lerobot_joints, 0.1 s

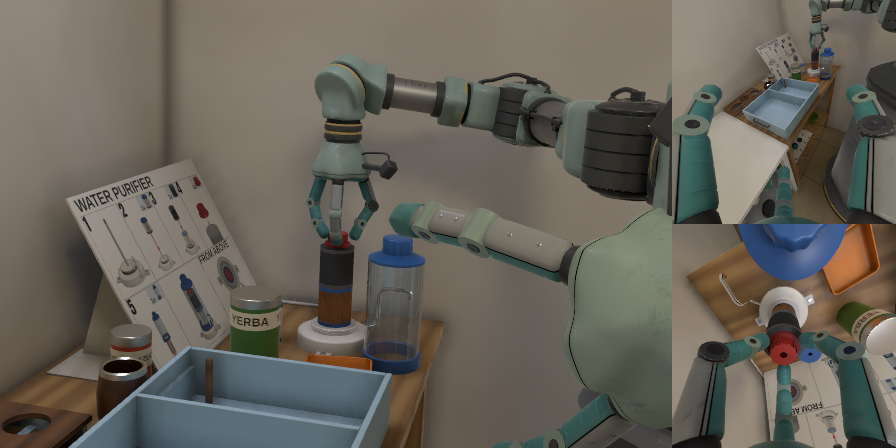R joints 90 119 -83 90 -130 119 118, 117 -711 189, 0 0 -100, 99 -14 0, 39, tips 0 -27 146, 25 14 147, -24 14 146. L joints 57 34 -27 100 -90 95 -138, 468 70 354, -13 -95 -28, -94 3 34, 142, tips 0 82 147, 71 -41 147, -71 -41 147. Torso joints 416. Base. Camera 781 390 498, -50 -84 -22, -86 50 4
{"right_j1.pos": 90.2, "right_j2.pos": 119.4, "right_j3.pos": -83.4, "right_j4.pos": 90.4, "right_j5.pos": -130.3, "right_j6.pos": 119.0, "right_j7.pos": 118.5, "right_grip.pos": 28, "right_thumb_x.pos": 0.0, "right_thumb_y.pos": -27.3, "right_thumb_z.pos": 146.2, "right_index_x.pos": 24.6, "right_index_y.pos": 13.8, "right_index_z.pos": 146.6, "right_middle_x.pos": -24.0, "right_middle_y.pos": 13.8, "right_middle_z.pos": 146.3, "left_j1.pos": 56.6, "left_j2.pos": 34.3, "left_j3.pos": -26.7, "left_j4.pos": 100.3, "left_j5.pos": -89.9, "left_j6.pos": 95.1, "left_j7.pos": -137.9, "left_grip.pos": 100, "left_thumb_x.pos": 0.0, "left_thumb_y.pos": 82.0, "left_thumb_z.pos": 146.6, "left_index_x.pos": 71.1, "left_index_y.pos": -41.0, "left_index_z.pos": 146.5, "left_middle_x.pos": -71.1, "left_middle_y.pos": -41.0, "left_middle_z.pos": 146.5, "t1.pos": 416.5, "forward.pos": 0.0, "left.pos": 0.0, "turn_left.pos": 0.0}

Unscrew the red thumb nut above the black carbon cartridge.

{"right_j1.pos": 96.1, "right_j2.pos": 119.0, "right_j3.pos": -84.8, "right_j4.pos": 90.2, "right_j5.pos": -136.8, "right_j6.pos": 125.1, "right_j7.pos": 151.3, "right_grip.pos": 28, "right_thumb_x.pos": 0.0, "right_thumb_y.pos": -27.5, "right_thumb_z.pos": 146.3, "right_index_x.pos": 24.5, "right_index_y.pos": 13.8, "right_index_z.pos": 146.7, "right_middle_x.pos": -23.9, "right_middle_y.pos": 13.2, "right_middle_z.pos": 146.2, "left_j1.pos": 56.7, "left_j2.pos": 34.3, "left_j3.pos": -26.8, "left_j4.pos": 100.2, "left_j5.pos": -89.8, "left_j6.pos": 95.0, "left_j7.pos": -137.8, "left_grip.pos": 100, "left_thumb_x.pos": 0.0, "left_thumb_y.pos": 82.0, "left_thumb_z.pos": 146.6, "left_index_x.pos": 71.1, "left_index_y.pos": -41.0, "left_index_z.pos": 146.5, "left_middle_x.pos": -71.1, "left_middle_y.pos": -41.0, "left_middle_z.pos": 146.5, "t1.pos": 416.3, "forward.pos": 0.0, "left.pos": 0.1, "turn_left.pos": 0.0}
